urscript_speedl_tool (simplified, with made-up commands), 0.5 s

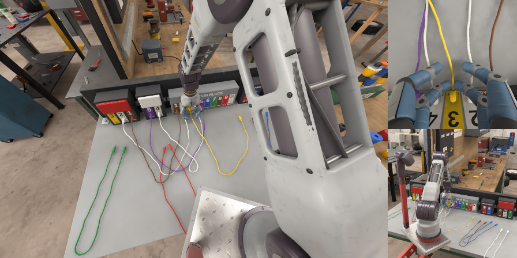R -16 545 476, 1 100 -3, -98 0 -19, 33, tips 19 -24 146, 18 24 147, -18 9 144, -18 -8 145. Base. Head 16 55. Camera 594, 0 82 57, 100 0 0

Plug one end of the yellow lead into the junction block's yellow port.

speedl(in_tool([-0.027, 0.000, -0.002, 0.00, 0.01, 0.00]), a=5)
rq_move(188)
set_thumb([0.000, 0.000, 0.000])
set_index([0.000, 0.000, 0.000])
set_middle([0.000, 0.000, 0.000])
set_ring([0.000, 0.000, 0.000])
set_base([-0.001, 0.000, 0.000])
set_head([0.00, 0.00])
